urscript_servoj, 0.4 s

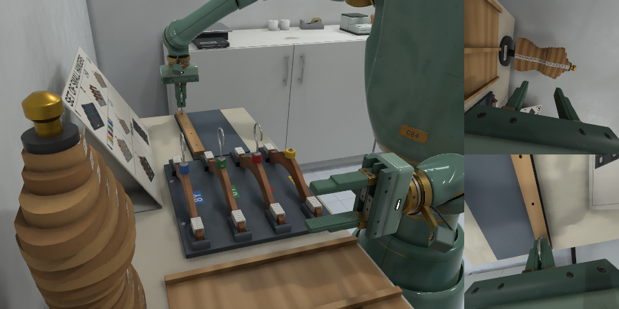R joints 67 86 -92 71 118 -70 -69, 334 -657 62, 1 0 -100, 94 -34 1, 3. L joints 38 37 -68 111 -34 -52 15, 540 78 189, 93 -36 0, 0 0 100, 52. Torso joints 354. Base. Camera 869 322 487, -53 -70 -49, -80 60 0
servoj([1.1692, 1.5092, -1.6027, 1.2397, 2.0668, -1.2241, -1.1963]) # right
rq_move(247) # right
servoj([0.6653, 0.6413, -1.1911, 1.9395, -0.6007, -0.9010, 0.2608]) # left
rq_move(134) # left
set_torso([0.354])
set_base([0.000, 0.000, 0.0000])

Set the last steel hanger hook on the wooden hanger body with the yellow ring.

servoj([1.1961, 1.6076, -1.5465, 1.5635, 1.9583, -1.3051, -0.8922]) # right
rq_move(255) # right
set_base([0.000, 0.000, 0.0002])
